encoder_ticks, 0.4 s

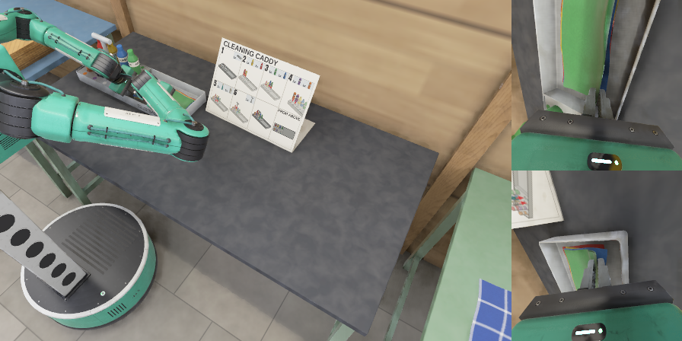R joints 55 47 -81 114 -144 75 -19, 564 -197 50, 45 0 -89, -89 -1 -45, 6. L joints 69 20 -98 103 39 -80 1, 562 3 48, 45 0 -89, -89 1 -45, 6. Torso joints 687. Base. Camera -151 -1042 1008, 52 32 -79, 53 -85 0
2673,2580,1126,3350,405,2899,1835,6,2829,2271,935,3220,2497,1138,2060,6,687,0,0,2048

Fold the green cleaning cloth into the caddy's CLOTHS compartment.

2673,2580,1126,3349,406,2899,1835,21,2829,2271,935,3220,2497,1138,2060,21,687,0,0,2048
